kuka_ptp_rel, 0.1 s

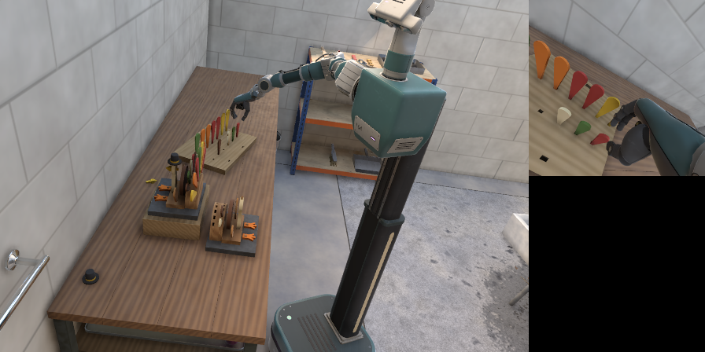R joints 112 116 -137 68 93 -22 -3, 220 -759 131, 3 -3 -100, 73 -68 4, 26, tips 15 27 124, 24 67 125, 6 68 125, -10 40 66, -21 39 60. Torso joints 861. Base. Camera 859 897 960, -37 -75 -54, -92 36 13

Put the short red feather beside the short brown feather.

PTP_REL {A1 1.57, A2 -0.24, A3 -2.00, A4 -0.89, A5 0.58, A6 0.63, A7 -0.66}
GRIP(26.0)
